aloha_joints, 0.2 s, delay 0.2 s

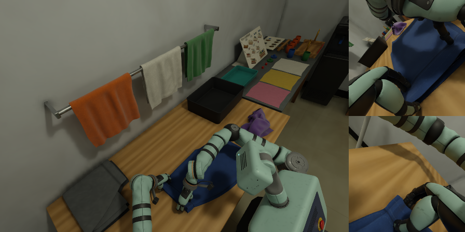R joints 136 24 -75 89 119 -67 26, 473 204 794, 0 -4 -100, 3 100 -4, 35, tips 11 15 104, 17 62 105, 3 63 105. L joints 108 81 -61 93 154 -88 -26, 611 204 795, 1 -4 -100, -2 100 -4, 32, tips 13 -18 105, 17 -62 105, 3 -62 104. Torso joints 4. Base. Camera 251 417 1644, 54 -50 -68, -73 -67 -9
[1.889, 1.417, -1.065, 1.625, 2.686, -1.535, -0.458, 0.40, 0.013, -0.018, 0.105, 0.017, -0.062, 0.105, 0.003, -0.062, 0.104, 2.368, 0.421, -1.316, 1.547, 2.071, -1.166, 0.449, 0.43, 0.011, 0.015, 0.104, 0.017, 0.062, 0.105, 0.003, 0.063, 0.105, 0.004, 0.000, 0.000, 0.000]

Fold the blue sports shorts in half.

[1.894, 1.405, -1.070, 1.623, 2.673, -1.538, -0.447, 0.25, 0.013, -0.025, 0.105, 0.017, -0.056, 0.105, 0.003, -0.057, 0.105, 2.355, 0.433, -1.317, 1.566, 2.055, -1.153, 0.449, 0.30, 0.012, 0.019, 0.104, 0.017, 0.055, 0.105, 0.003, 0.057, 0.105, 0.003, 0.000, 0.000, 0.000]
